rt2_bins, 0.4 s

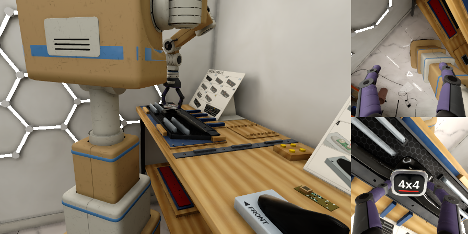R 411 -105 90, 0 0 -100, 21 98 0, 74, tips 0 -47 146, 0 44 146. L 255 258 171, 0 0 -100, 0 -100 0, 126, tips 0 75 146, 0 -74 147. Base. Camera -586 -478 328, 91 32 -27, 34 -94 3

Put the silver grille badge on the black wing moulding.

0 129 129 128 128 128 239 135 128 128 128 128 128 128 128 128 128 128 128 128 0 128 128 128 128 128 128 128 128 128
